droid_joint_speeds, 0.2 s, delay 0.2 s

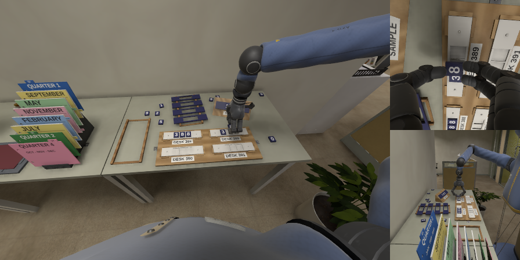R joints 112 41 -117 125 -71 6 -14, 619 -198 58, 0 0 -100, -100 -8 0, 29, tips 0 -28 159, 15 23 161, -15 24 160. Torso joints 574. Base. Head 1 50. Camera 133 -4 606, 64 1 -76, 1 -100 0

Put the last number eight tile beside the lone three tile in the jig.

[-0.03, 0.00, -0.01, 0.00, 0.01, -0.03, 0.00, 0.91, 0.000, 0.000, 0.000, 0.000, 0.000, 0.000, 0.000, 0.000, 0.000, 0.000, 0.000, 0.000, 0.00, 0.00, 0.00]
